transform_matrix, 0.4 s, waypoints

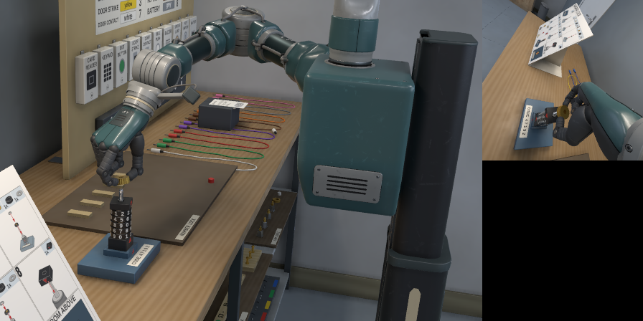R 436 13 158, 0 2 -100, 40 92 2, 13, tips 18 27 107, 17 65 108, 6 45 63, -10 42 56, -22 42 51. Base. Camera 16 1088 605, 17 -93 -32, -98 -20 6
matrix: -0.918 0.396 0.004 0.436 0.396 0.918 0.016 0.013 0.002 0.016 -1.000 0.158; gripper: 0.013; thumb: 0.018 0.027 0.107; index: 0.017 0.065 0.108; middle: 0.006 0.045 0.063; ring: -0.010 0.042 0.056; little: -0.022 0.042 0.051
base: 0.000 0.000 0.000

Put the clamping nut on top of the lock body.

matrix: -0.918 0.396 0.006 0.435 0.396 0.918 0.019 0.017 0.002 0.020 -1.000 0.156; gripper: 0.000; thumb: 0.018 0.033 0.104; index: 0.019 0.056 0.104; middle: 0.006 0.044 0.063
